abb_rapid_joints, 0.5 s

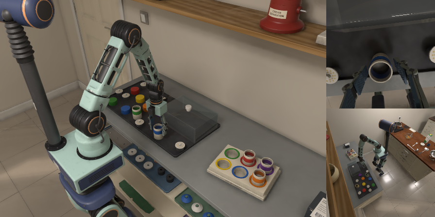R joints -6 37 5 122 -7 21 8, 428 72 860, 0 0 -100, 16 -99 0, 71. Torso joints 411. Base. Camera -310 -869 1865, 52 62 -59, 75 -66 -5
MoveAbsJ [-6.3,37.1,4.5,121.7,-7.3,21.4,7.6], vmax, fine, tool0;
g_MoveTo 71.3;
Set_torso [411.4];
Set_base [0.0,0.0,0.0];

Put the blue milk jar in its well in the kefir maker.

MoveAbsJ [-6.4,37.1,4.5,121.7,-7.4,21.1,7.7], vmax, fine, tool0;
g_MoveTo 43.2;
Set_base [0.0,-0.1,0.0];
